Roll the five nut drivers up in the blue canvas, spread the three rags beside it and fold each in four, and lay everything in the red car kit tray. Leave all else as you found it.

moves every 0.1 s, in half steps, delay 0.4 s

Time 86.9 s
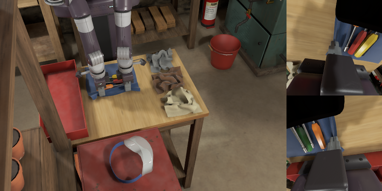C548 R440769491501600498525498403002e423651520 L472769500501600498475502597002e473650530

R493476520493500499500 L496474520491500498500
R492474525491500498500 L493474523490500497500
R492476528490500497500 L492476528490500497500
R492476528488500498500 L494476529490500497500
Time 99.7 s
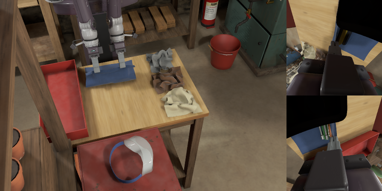C548 R435753512511590458523457413002e412636557 L466753521511590459477543588002e464635566

R508498472 L508498472 B485500500
R505498475 L506496474 B486500500
R507498477 L506498474 B487500500
R507498480 L507498480 B488500500
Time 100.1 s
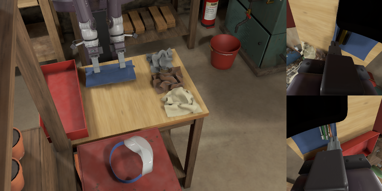C548 R435753512511590458523457413002e412637558 L466753521511590459477543588002e464636568

R504498483 L504498483 B490500500
R503498487 L503498487 B492500500
R503498490 L502498491 B494500500
R502498494 L501498496 B496500500
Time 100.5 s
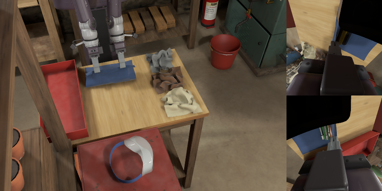C548 R435753512511590458523457413002e411638560 L466753521512590459477543587002e463637571

hold
R499498502 L500498500
hold
hold
